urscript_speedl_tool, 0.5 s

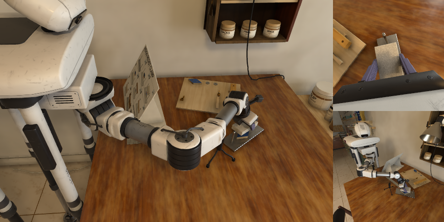R 365 740 792, 42 85 33, 60 2 -80, 57. Base. Camera 1616, 0 65 76, 100 0 0

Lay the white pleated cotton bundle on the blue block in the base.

speedl(in_tool([-0.014, 0.003, 0.022, 0.01, -0.02, -0.01]), a=5)
rq_move(128)
set_base([0.000, 0.000, 0.000])
